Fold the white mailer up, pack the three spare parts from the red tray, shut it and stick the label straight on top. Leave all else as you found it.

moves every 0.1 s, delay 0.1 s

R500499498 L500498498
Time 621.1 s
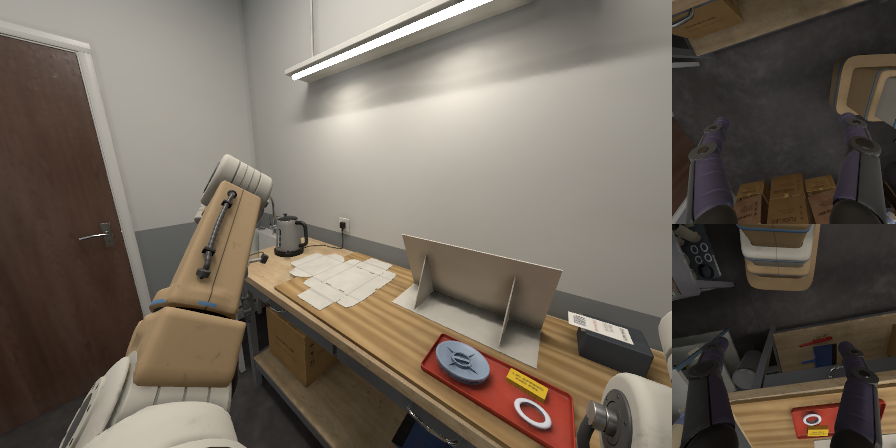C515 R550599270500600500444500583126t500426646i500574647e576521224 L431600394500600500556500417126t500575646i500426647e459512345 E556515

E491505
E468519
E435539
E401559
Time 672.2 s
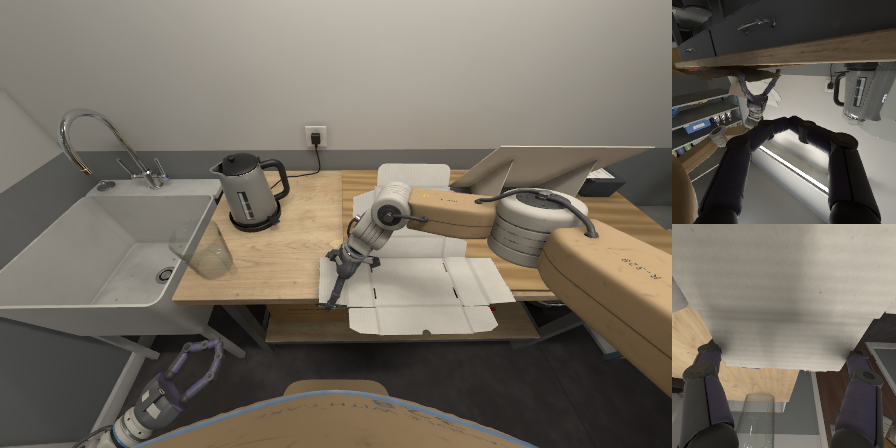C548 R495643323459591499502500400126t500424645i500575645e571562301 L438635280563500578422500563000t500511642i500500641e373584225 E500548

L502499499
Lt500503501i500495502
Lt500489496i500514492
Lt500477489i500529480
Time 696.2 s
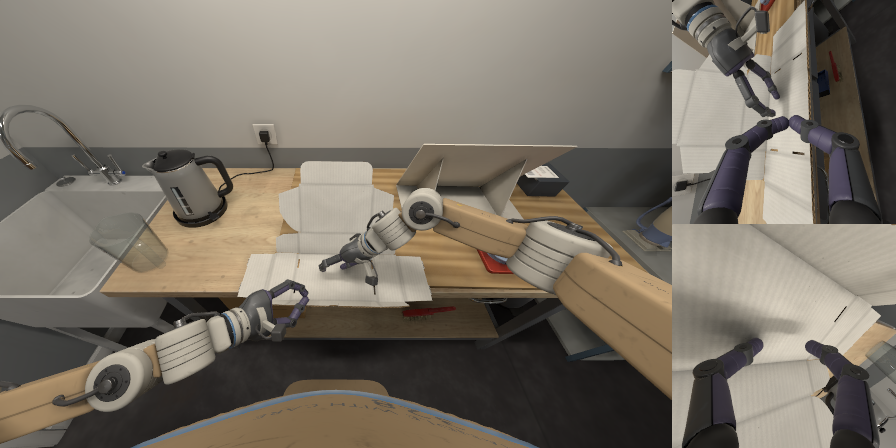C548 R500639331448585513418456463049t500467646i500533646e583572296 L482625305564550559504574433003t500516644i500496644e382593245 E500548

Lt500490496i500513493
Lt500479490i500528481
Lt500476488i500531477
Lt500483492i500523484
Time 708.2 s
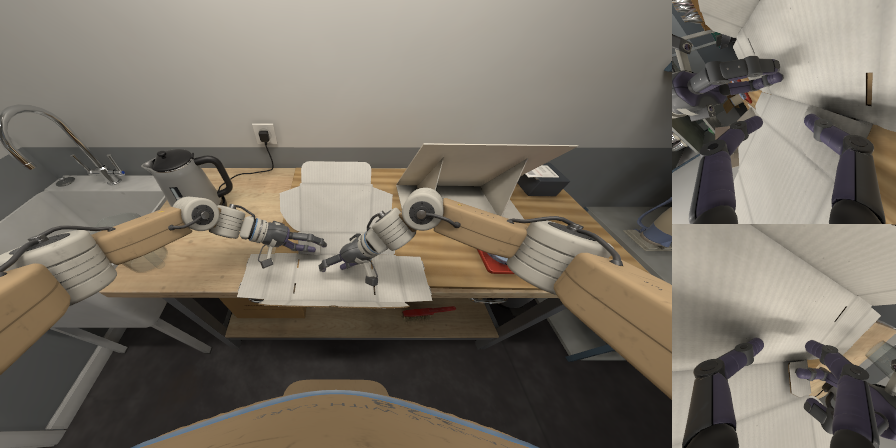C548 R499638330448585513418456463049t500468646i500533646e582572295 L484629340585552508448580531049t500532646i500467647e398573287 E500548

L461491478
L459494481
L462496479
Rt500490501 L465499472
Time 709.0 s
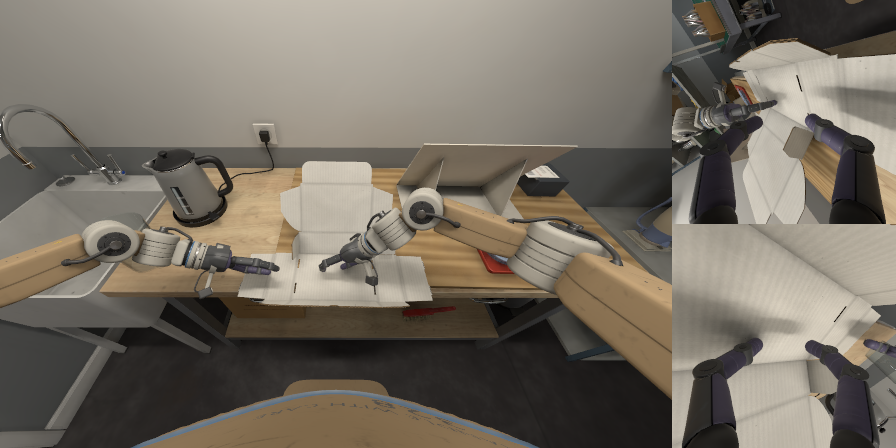C548 R500638331449585513418456463050t500467646i500533646e583572296 L458627321585552508448580531050t500533646i500467647e375568268 E500548

hold
L500498496
L491500480
L484502463
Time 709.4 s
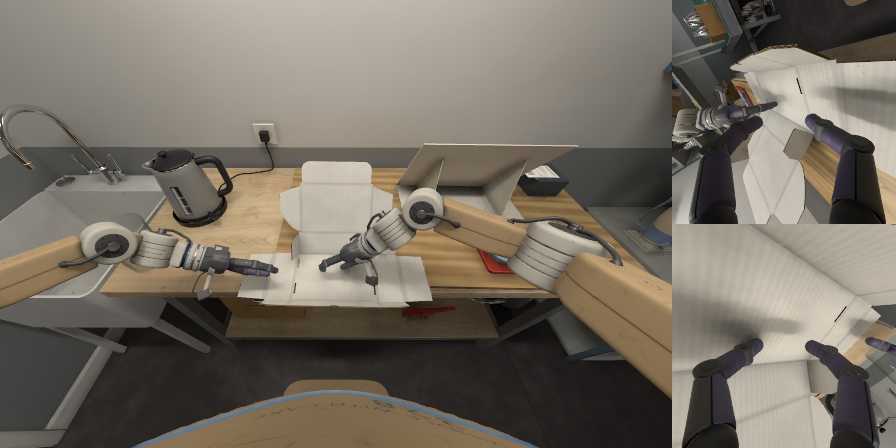C548 R500639331448585512418456463049t500467645i500533646e583572295 L456627318585552508448580531050t500533646i500467647e372568265 E500548

L488504456501499500500e481490470
Rt500491502 L497507458
L512510469
L524511482
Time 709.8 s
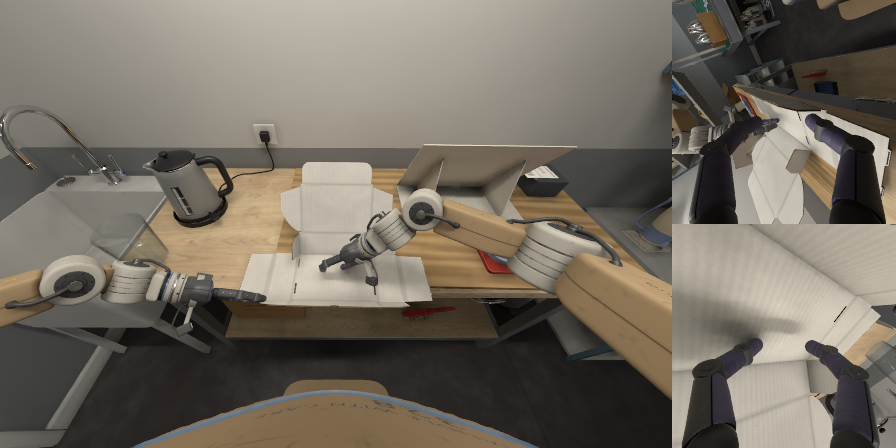C548 R500639331448585513418456463049t500467646i500533646e583573296 L455631302585552509448580531050t500533646i500467647e367566255 E500548

L525505502
L519497519
L515491528
L517488528
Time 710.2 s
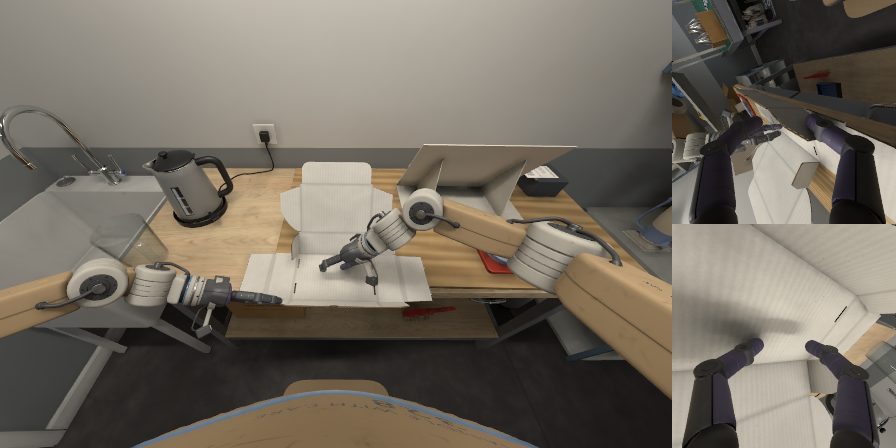C548 R500639331449585513418456463049t500468646i500533646e583573296 L463632306585552509448580531050t500533646i500467647e370570259 E500548

L523489524
L529491518
L533494508
L534496498
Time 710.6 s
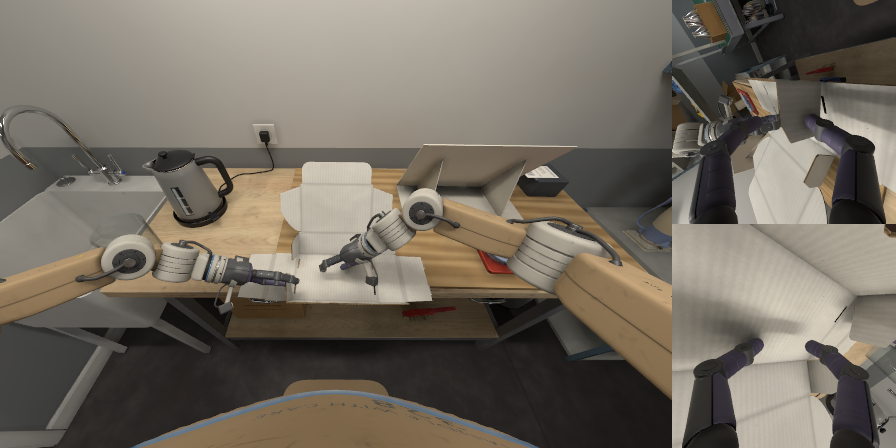C548 R500639331449585513418456463049t500468646i500533646e583572295 L473628315585552509448580531050t500534646i500467647e377573268 E500548

L531500489
L527503483
Rt500490501 L520506481
L514508482e504507499
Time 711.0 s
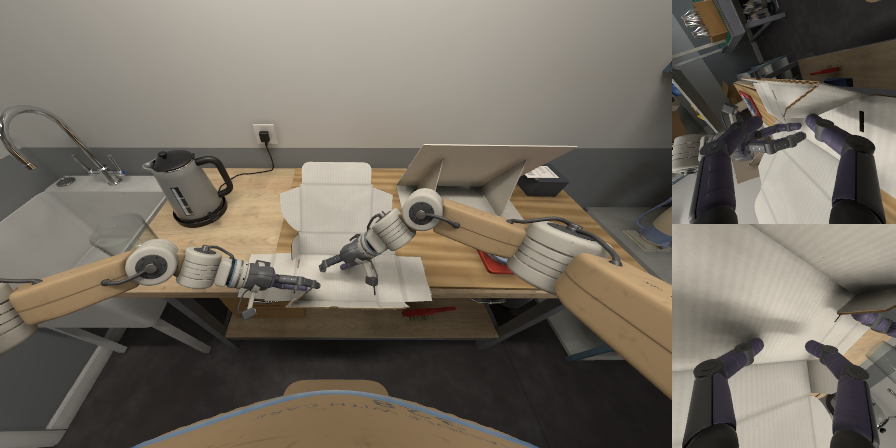C548 R500639331449585513418456463049t500468646i500533646e583572295 L485629311585552509448580531050t500534646i500467647e382577271 E500548

L508505489
Rt500490502 L501500498
L493493512
Rt500490502 L484489524
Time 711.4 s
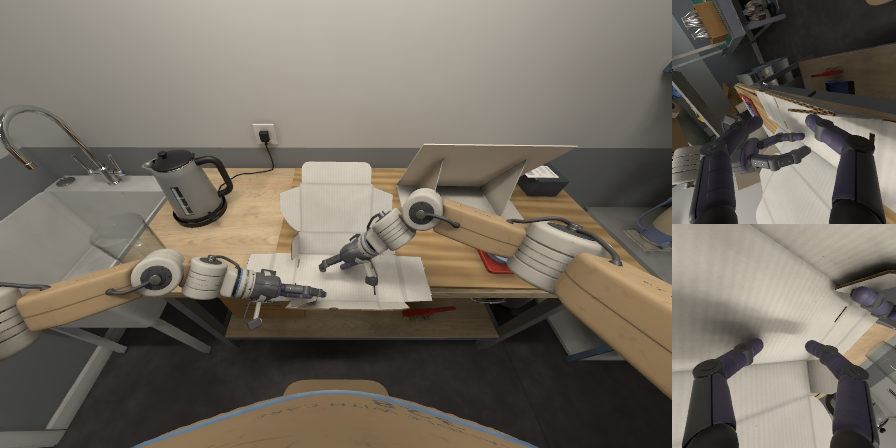C548 R500639331448585513418456463049t500467646i500533646e583572296 L486630309585552509448580531050t500533646i500467647e383578272 E500548

L474489522
L466492515
L463495513
L464497513
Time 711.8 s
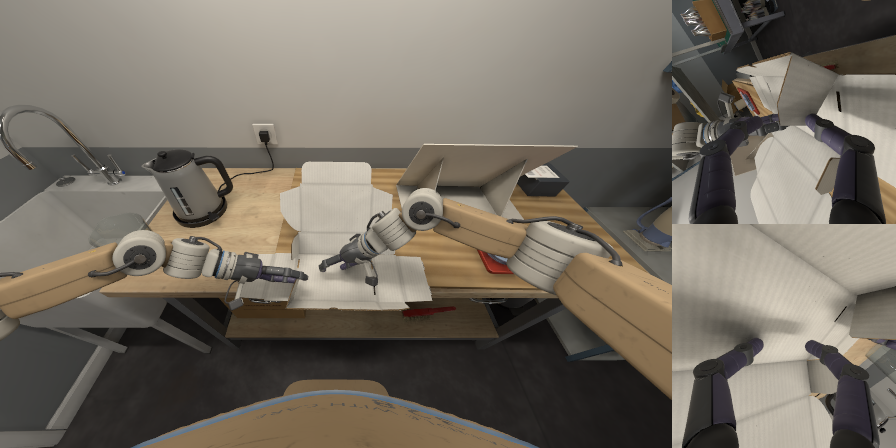C548 R500639331449585513418456463049t500467646i500533646e583572295 L472627318585552509448580531050t500533646i500467647e378572271 E500548

L463499511
L465499507
L478499503
hold
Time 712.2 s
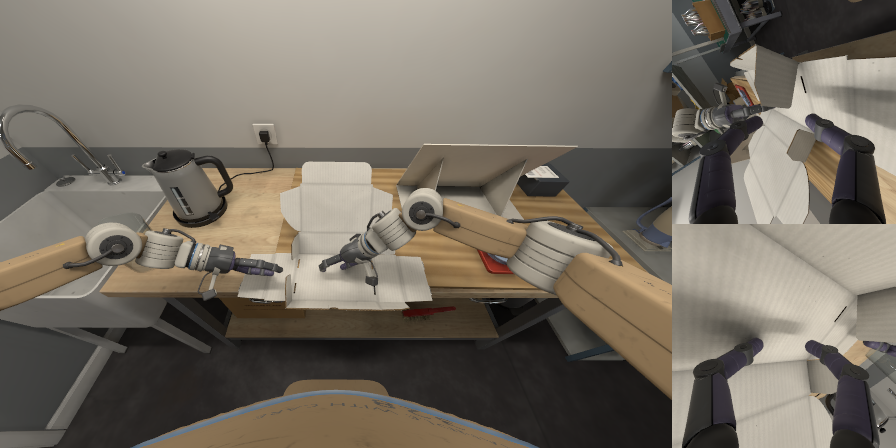C548 R500639331449585513418456463049t500467646i500533646e583572295 L459627321585552509448580531050t500533646i500467647e375568268 E500548

hold
hold
hold
hold
L500502494506496503500
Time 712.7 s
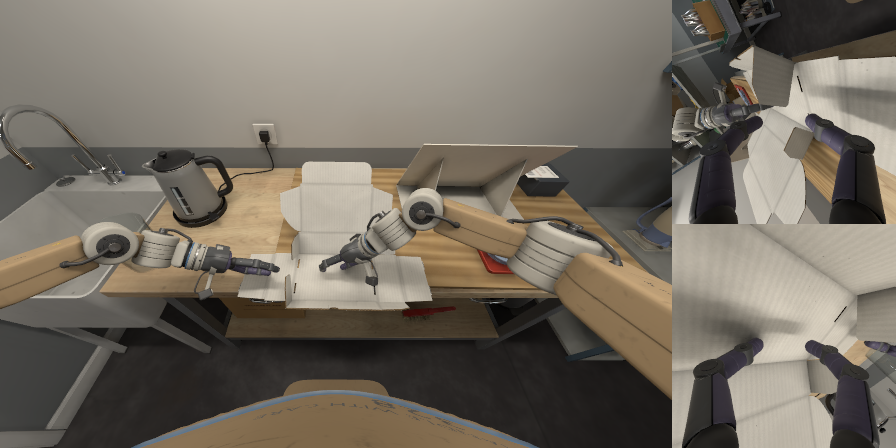C548 R500639331449585513418456463049t500467646i500533646e583572295 L459627321585552509448580531050t500533646i500467647e375568268 E500548

L499505490511492505500
L498505489514489506500
L498505489514489506500
L498504488514489506500
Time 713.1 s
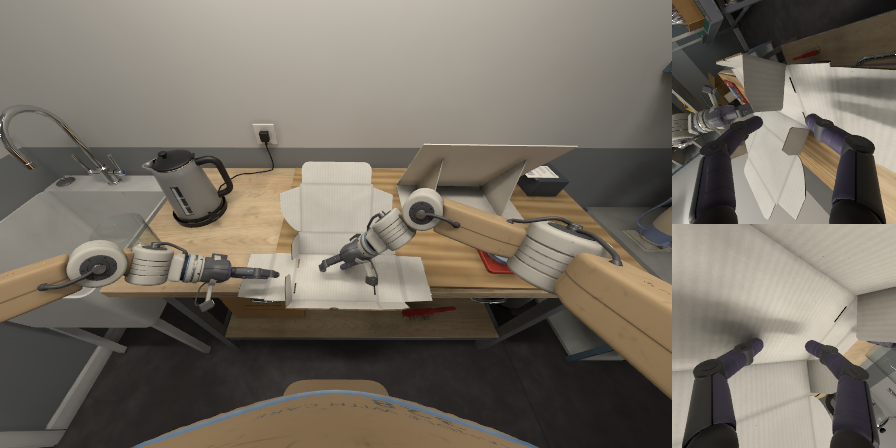C548 R500639331449585513418456463049t500467646i500533646e583572296 L458629318579555527439570536050t500533646i500467647e369569258 E500548

L499503488514489507500
L499502488514489507500
L499503487514489506500
L498503487514489506500
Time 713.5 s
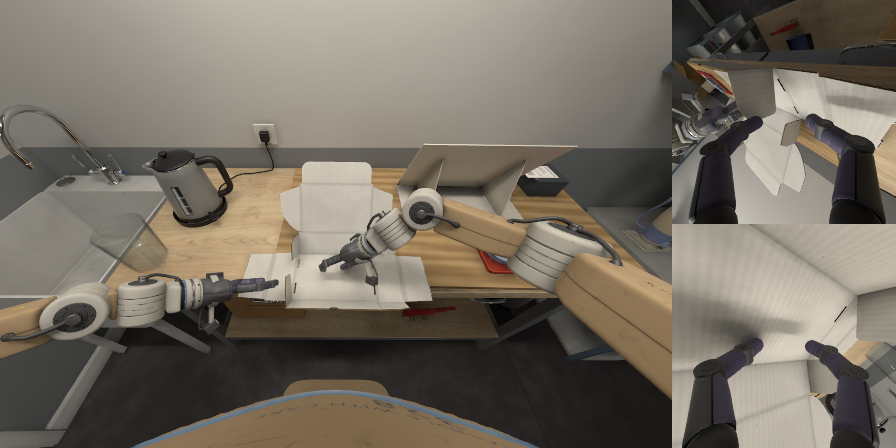C548 R500639331448585513418456463049t500467646i500533646e583572296 L456631314567555550426556538050t500533646i500467647e367570249 E500548

L499503488515489506500
Rt500490501 L499503488515489506500
L499504488514489506500e513528482
L499505489514489506500e518531481
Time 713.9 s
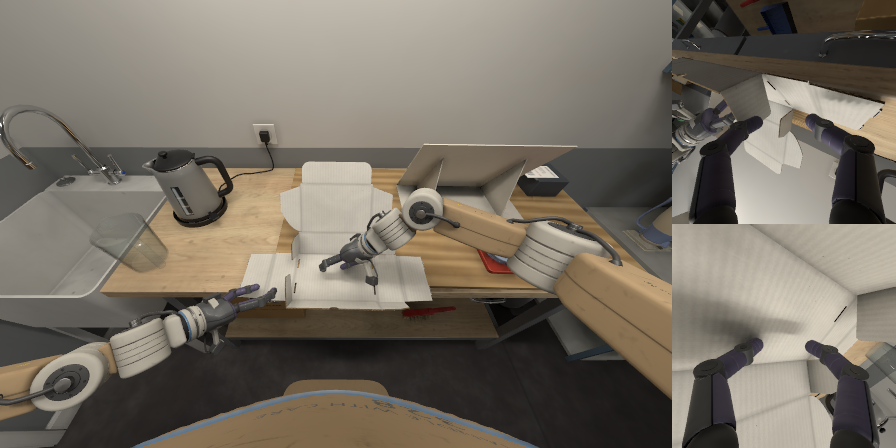C548 R500639331448585513418456463049t500467646i500533646e583572296 L455633311555549567417543537050t500533646i500467647e369577242 E500548

L499506490515489507500
L499508490515488507500
L500509491515488506500
L500510492515488506500
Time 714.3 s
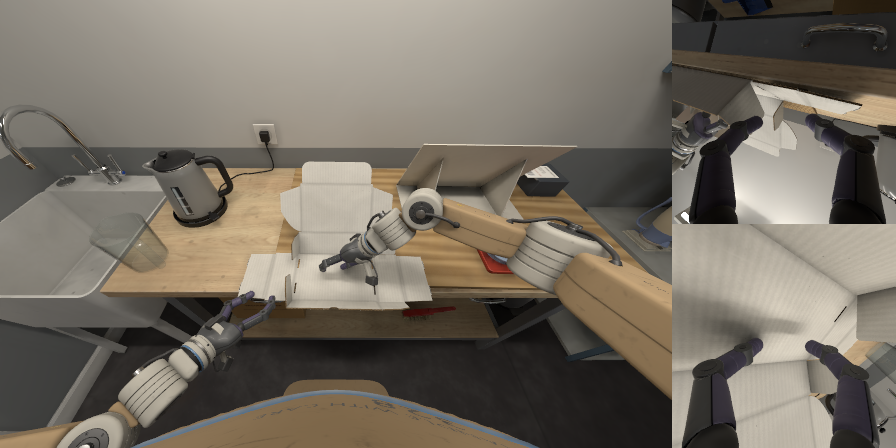C548 R500639331448585513418456463049t500467645i500533646e583572296 L453636307539538584409528530050t500533646i500467647e377590233 E500548

Rt500490502 L500511493515489507500
L501513494514489507500
L501515495514489507500
L501518495515488506500e549522480
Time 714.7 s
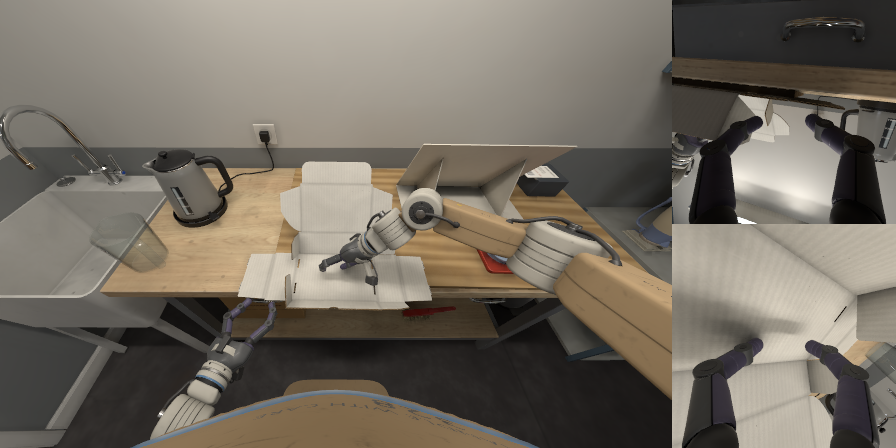C548 R500639331448585513418456463049t500467646i500533646e583572296 L452642304520520596402512517050t500533646i500467647e396604223 E500548

L502520497514489506500e554520479
L502517502511491506500e550515487
L502513509508493504500e541510497
L501507519504496502500e526506505
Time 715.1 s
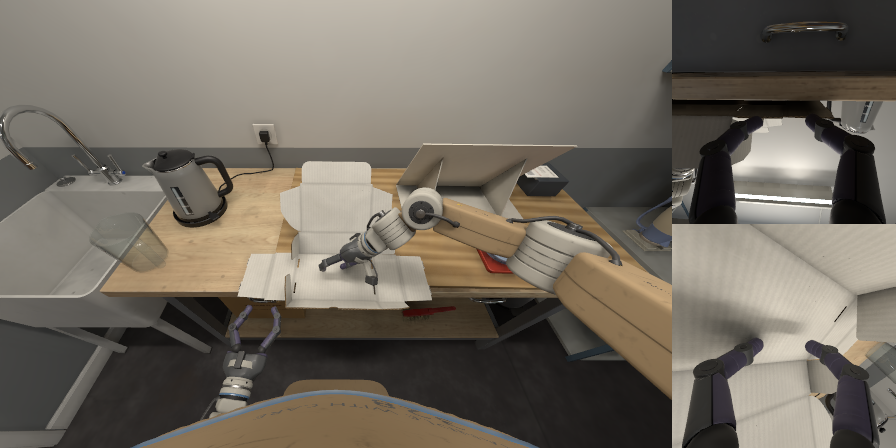C548 R499639331448585513418456463049t500468646i500533646e582572296 L452649305504502600400501504050t500533646i500467647e417611217 E500548

L501501524
L500498517
L500498506
L500499500
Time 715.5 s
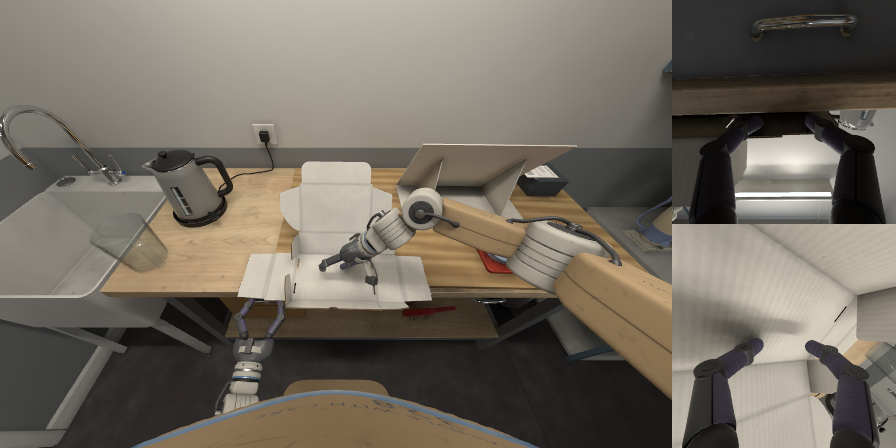C548 R499639331448585512418456463049t500468646i500533646e582572296 L452650312502500600400500502050t500533646i500467647e420612220 E500548

hold
L500498499500500501500
L500492500500500508500
L500487501500500515500
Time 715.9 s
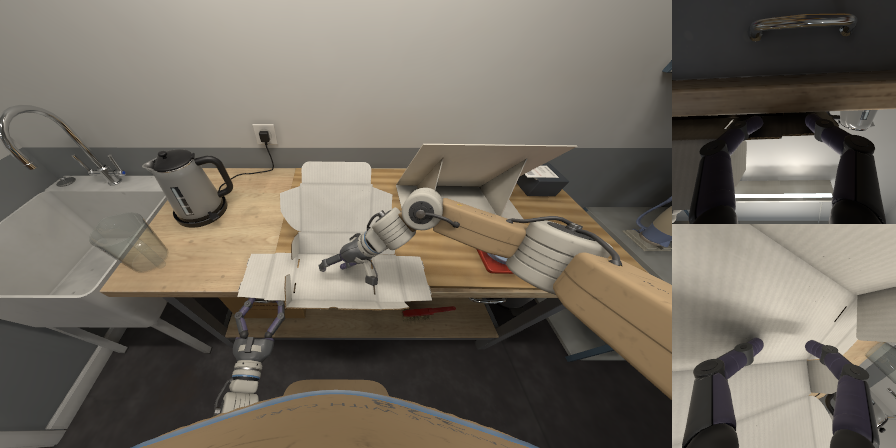C548 R500639331448585513418456463049t500468646i500533646e582572296 L452650312502500600400498502050t500533646i500467647e419612220 E500548

L501485502502501518500
Rt500489501 L501485503504501518500
L502486505506502518500
L502487507507502517500
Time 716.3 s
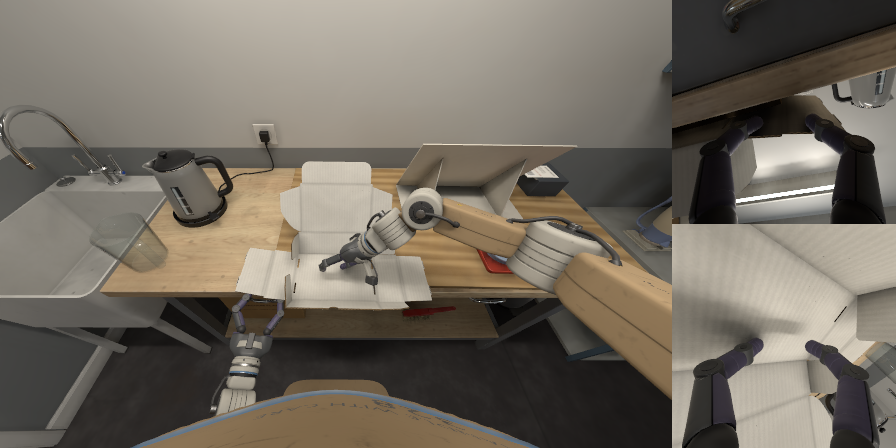C548 R500639331448585513418456463049t500467646i500533646e582572296 L452644313503498600404472502050t500533646i500467647e415611222 E500548

L502488507508503516500
L502488507508503516500
L503488507507504516500
L505488506507505517500
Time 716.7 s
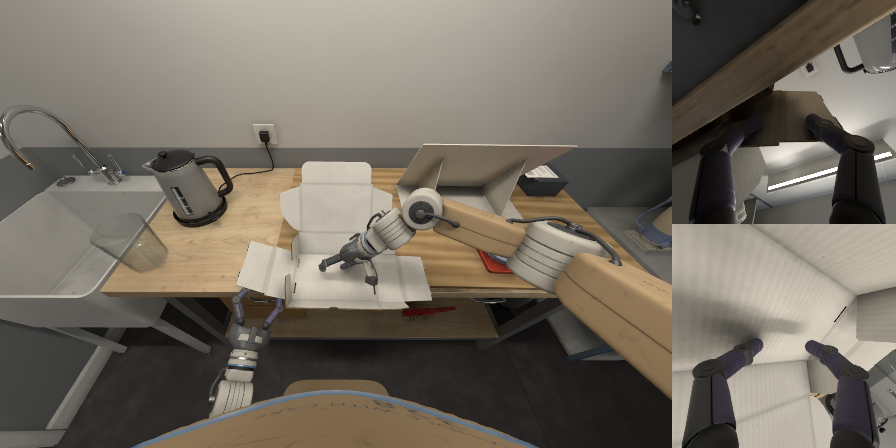C548 R500639331448585513418456463049t500467645i500533646e582572296 L453638317511487599416446502050t500533646i500467647e412611227 E500548

L505489505507505517500
Rt500490502 L505489505507506516500
L506488506507506516500
L506489506506506516500
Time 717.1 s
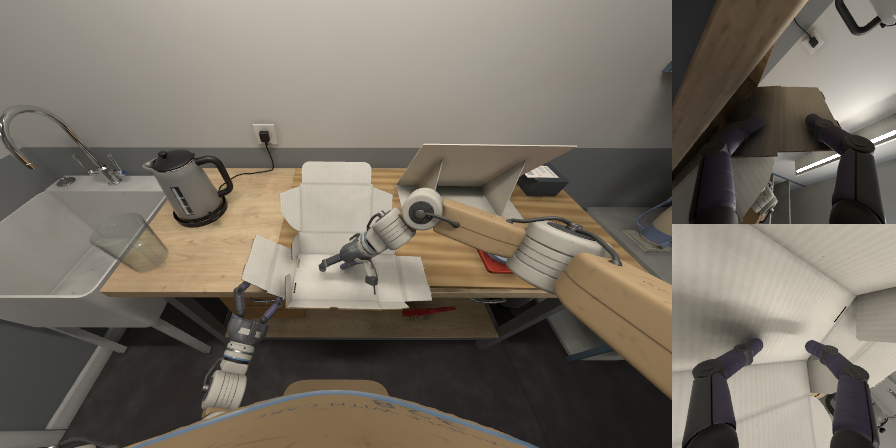C548 R500639331448585513418456463049t500467645i500533646e582572296 L455635319521482596429429502050t500533646i500467647e408610230 E500548

L507490506506507516500
L508490506505507516500
L509490506505507516500
L510490506505508516500
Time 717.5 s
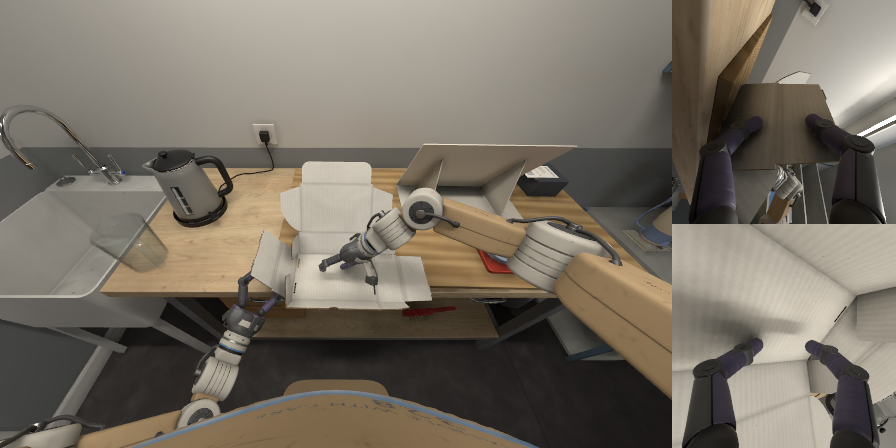C548 R500639331449585513418456463049t500467646i500533646e583572296 L459630322536482591452412502050t500533646i500467647e399606238 E500548

L510491506504508516500
L510491506504508517500
L510493505503509517500
L511494504502509516500
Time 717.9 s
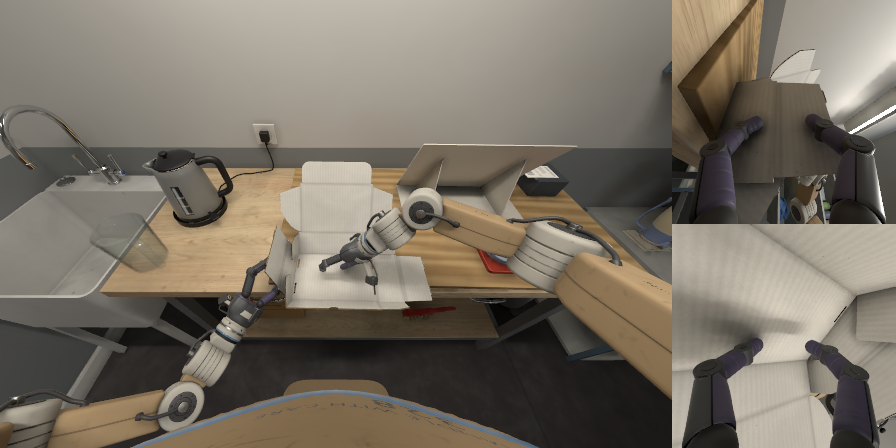C548 R500639331449585513418456463049t500467646i500533646e583572296 L463628324549487586472404501049t500533646i500467647e393602243 E500548

L511494504502509516500
L511493504502509516500
L511494503501509516500i500499500e485480520
L512496502500509516500
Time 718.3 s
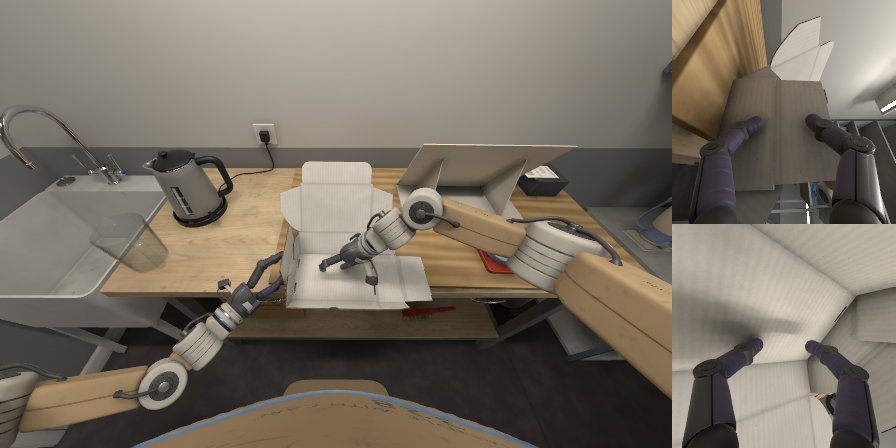C548 R500639331449585513418456463049t500467646i500533646e583572296 L467626326561498579496400500050t500533646i500467647e386595250 E500548

L513497501499509516500
L513497500499509516500
L513497500498509516500
L514498499498509516500
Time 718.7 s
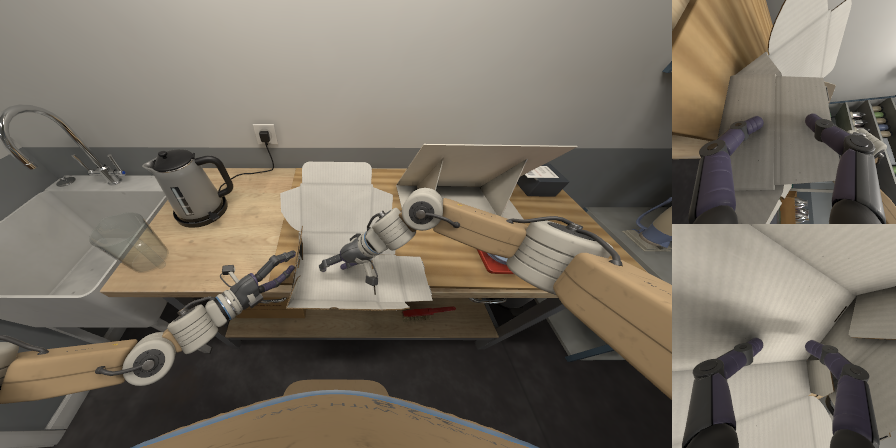C548 R500639331449585513418456463049t500467646i500533646e583572296 L472626327570518569524403501049t500533646i500467646e380585258 E500548

L519501499499508512500
Rt500491502 L522503498499505507500
L511502496499500497500
L496500495500497487500
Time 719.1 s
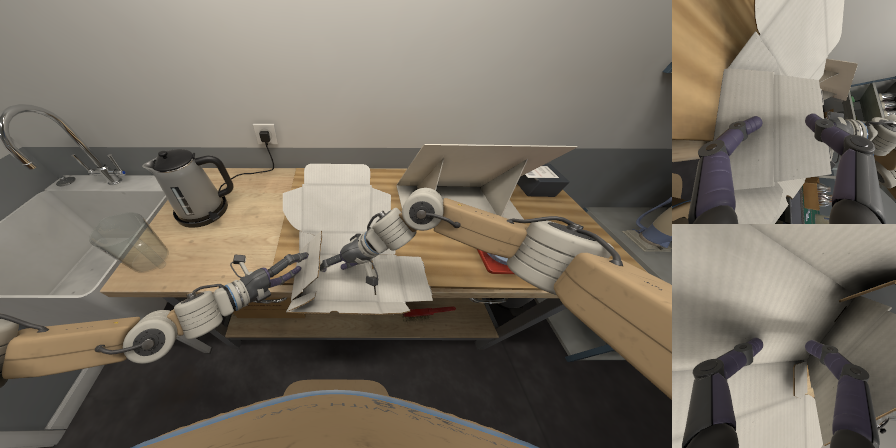C548 R500639331449585513418456463049t500467646i500533646e583572296 L478627326572527564535407500051t500533646i500466646e381583262 E500548

L487499494501495483500i500500501
L483498494501494482500
L482497495501493482500i500498501
L482498494501494483500
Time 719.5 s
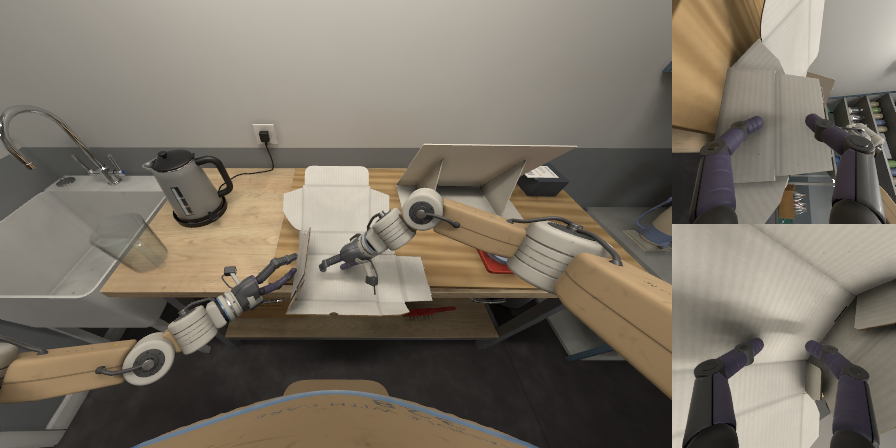C548 R500639331449585513418456463049t500468646i500533646e583572296 L470626324571507571510401500050t500533646i500467647e381588255 E500548

Rt500490501 L477500486500495483500
L472503477500496483500
L468505472500496484500
L470505472500497486500i500501500
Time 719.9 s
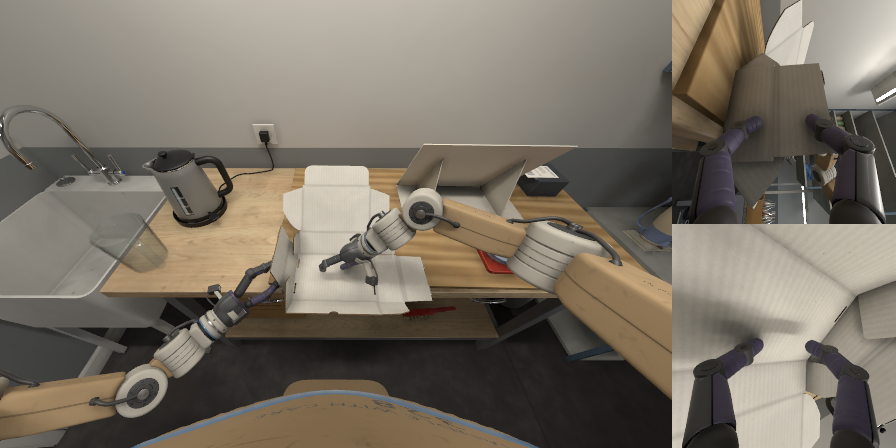C548 R500639331449585513418456463049t500468646i500533646e583572296 L460627318567493574489401501051t500533646i500466647e381591248 E500548

L482503482500498491500
hold
hold
L501498500i500500499
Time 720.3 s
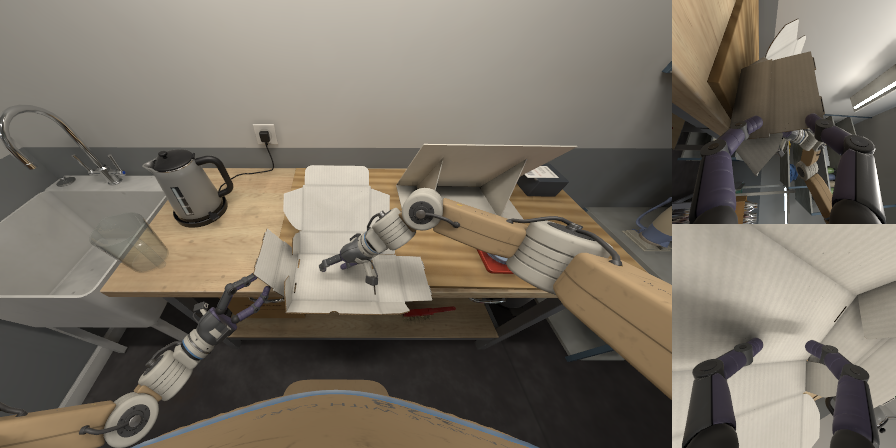C548 R500639331448585513418456463049t500467646i500533646e583572296 L454628312564486576478402501050t500533646i500467647e381593241 E500548

R502503497 L501497496
R503499497 L506492481
R505494497 L512487467500501502500
R507489497 L515484473498503508500e483482501
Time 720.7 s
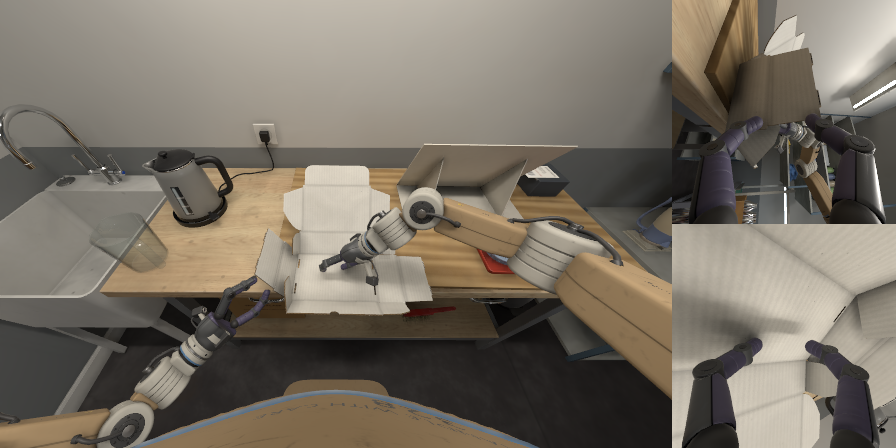C548 R500638330448585512418456463052t500465646i500533646e583572295 L455626307564487576478402501050t500533646i500467646e380592239 E500548

R507486498t500496501 L515484488496506514500
R505485500t500505500 L512486499495508516500
R505486500t500507499 L510488502495508517500
R509489501500500502500t500507499 L511488503495508518500
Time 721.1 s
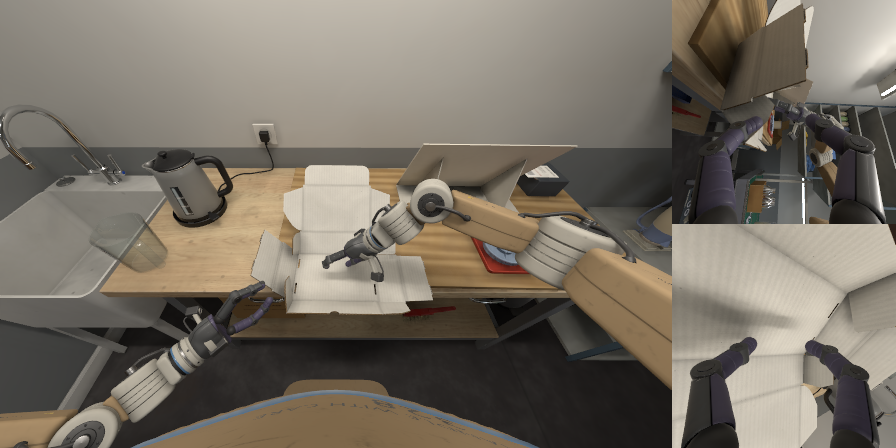C548 R502632330448585512418455464054t500463647i500533646e586569296 L461620303571508570502400509050t500533646i500467646e370579242 E500548

R514493502500500503500 L511488504495508517500
R517496503500501504500 L512487506495508517500
R519498505500501505500 L513488507495507517500
R519498505500500506500 L513489508495507518500
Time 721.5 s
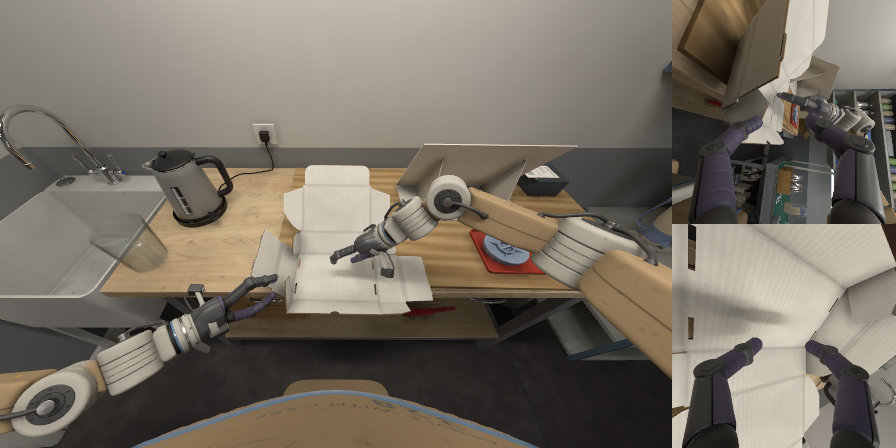C548 R509631332444582512421451464050t500466646i500533646e593570294 L466616305574531560528405515050t500533646i500467646e366570248 E500548

R519498505499501505500 L513489509495507517500
R519498505499501505500 L513490509494508517500
R518498505500501505500 L513490510494508517500
R518499504500500505500 L513491511494507518500
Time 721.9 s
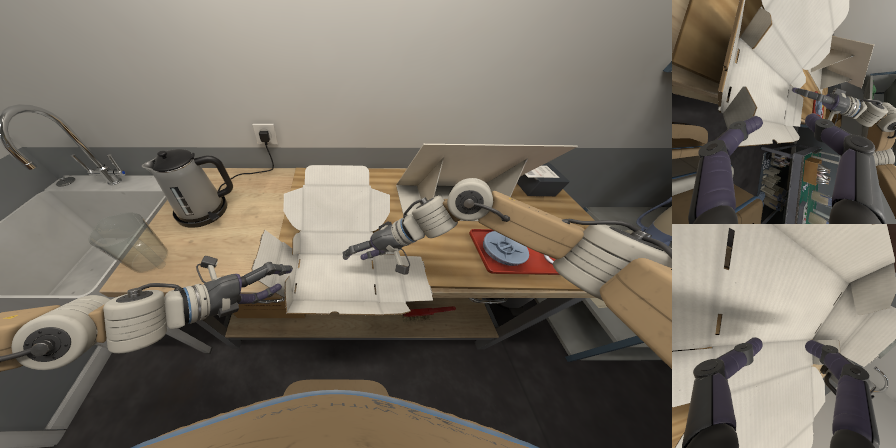C548 R516630335438577512424445466050t500466646i500533646e600571290 L471613309569553549552416517050t500533646i500467646e368564261 E500548

R519498504500500505500 L514492511494507518500
R519498505499501505500 L513494512495507518500e534470557
R519498505499501506500 L513494513495507519500e541465556
R518498504500501506500 L513495513494507519500e545466549
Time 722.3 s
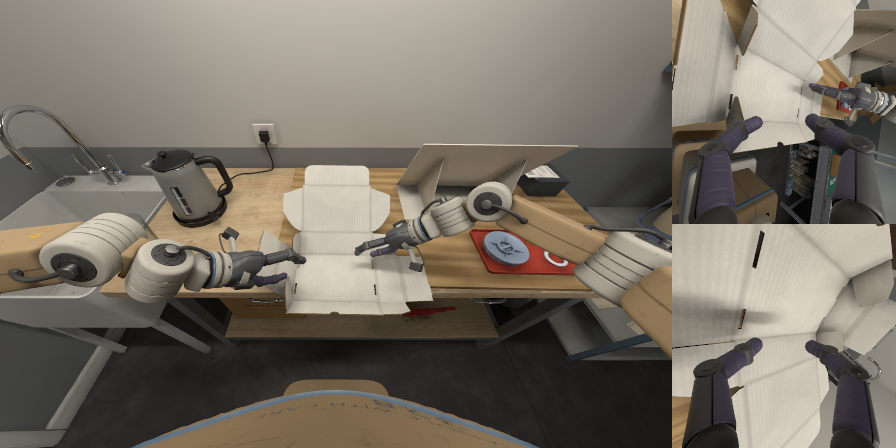C548 R523630337433573512428439467050t500466646i500533646e604571288 L476611314559570540571431516050t500533646i500467646e377557278 E500548

R518498504500501505500 L513496512494507518500e545467540
R518498505499500505500e506496498 L512497512494507518500e547470532
R518498505499500505500e505495499 L511498512494506518500
R517497505500501505500e505496498 L512500512495506518500
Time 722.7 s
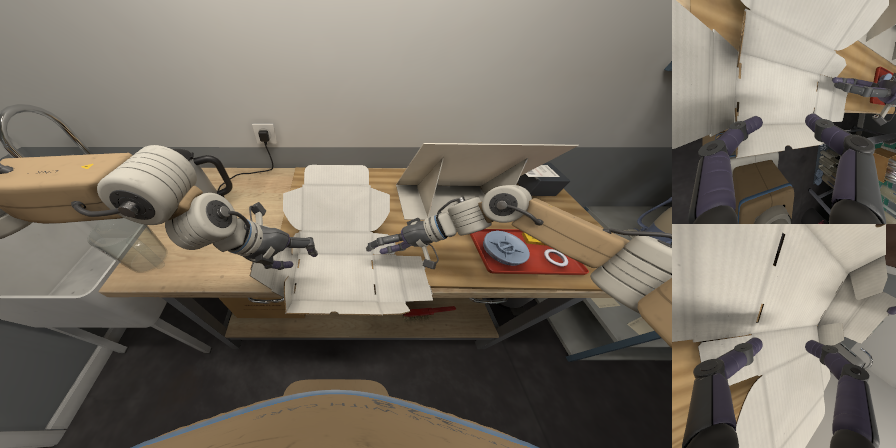C548 R530629340427568512433433468050t500466646i500533646e609571285 L481610320542586528588453513050t500533646i500467646e396543295 E500548

R517499504500501505500 L512502512495507517500
R517498504499500505500 L512503511495507517500e552477511
R517498504499500504500 L511505511495507517500e556478507
R517498504500500504500 L511508513496507517500e560483502
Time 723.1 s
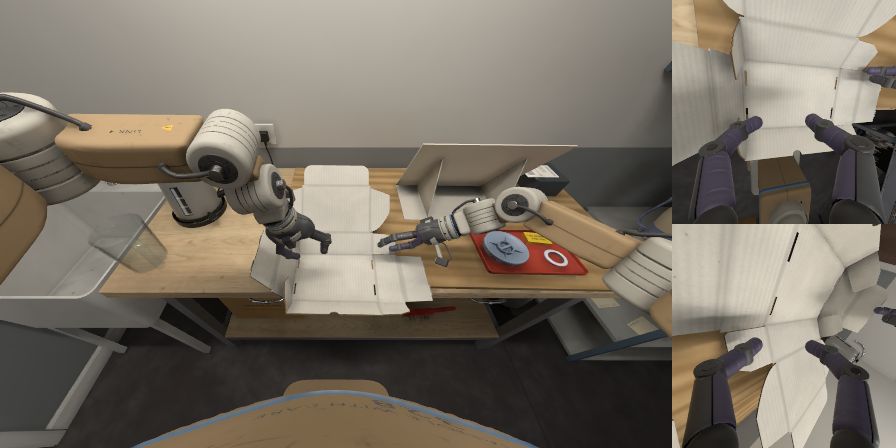C548 R538629342422562511438428469050t500466646i500533646e611569283 L485612325520596517597478506050t500533646i500467646e418533302 E500548

R517498505500501505500 L512514514496507516500
R516498504499501505500 L513526516497505512500
R516497505499500505500 L512537516499502506500
R515498504499500505500 L508547512
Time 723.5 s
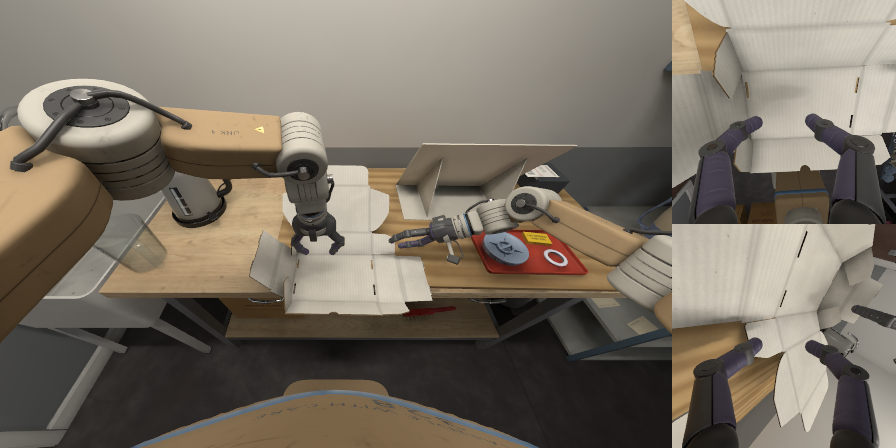C548 R545629345418556512443423470050t500466646i500533646e611568283 L490621332501600510600499498050t500533646i500467646e442531302 E500548

R513499505499500504500 L504549507501500500500
R501505509 L501537503
R488510514500500501500 L499522500
R482514515 L498515498
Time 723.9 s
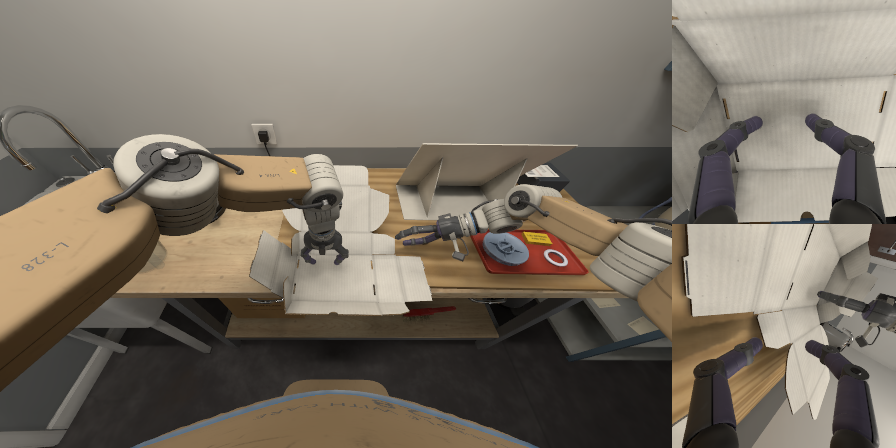C548 R548630349415552511447420471050t500466646i500533646e606567288 L492638335500600510600500498050t500533646i500467646e452544300 E500548

R482513515 L498513498
R489506509 L498507498
L499502498i500500501
R500499498
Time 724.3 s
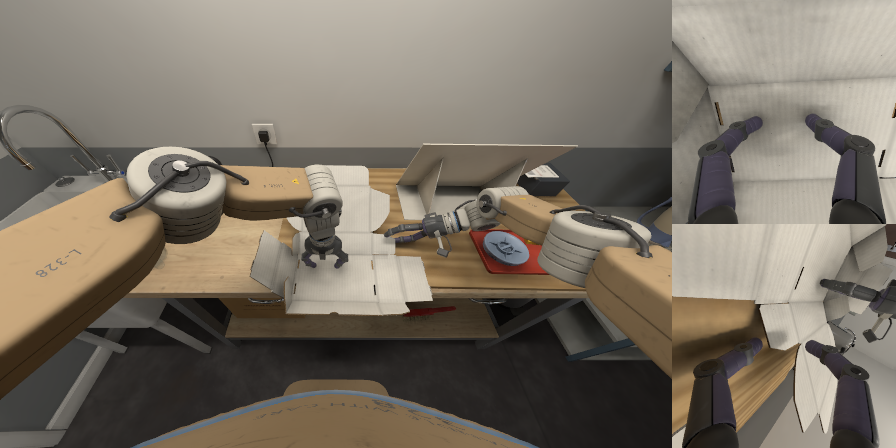C548 R543635355415552511448420471050t500466646i500533646e591567295 L493642335501599510600500498050t500534646i500467646e453547300 E500548

hold
hold
Lt500501500i500501501
hold
